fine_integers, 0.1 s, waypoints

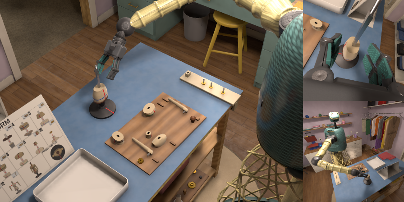R 803 -365 209, 38 64 -67, 87 -49 2, 61. Base. Camera 445 940 1400, 8 -69 -72, -100 -9 -2
80287,-36511,20916,-22038,-13027,-9984,6093,0,0,0

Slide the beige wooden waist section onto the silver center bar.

77112,-35652,20840,-23617,-11084,-10689,6098,4,0,2
